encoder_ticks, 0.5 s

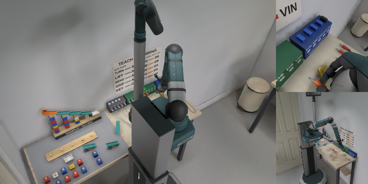R joints -56 62 102 -3 58, 322 456 75, -44 26 -86, 90 11 -43, 0, tips 18 36 105, 19 56 107, 6 45 64. Torso joints 796. Base. Camera -558 -559 1449, 39 58 -71, 84 -55 1
1409,2749,3210,2013,2713,0,18,36,105,19,56,107,6,45,64,796,0,0,2048

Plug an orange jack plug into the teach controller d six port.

1353,2830,3096,2117,2838,0,20,50,98,22,42,98,6,45,63,796,0,0,2048
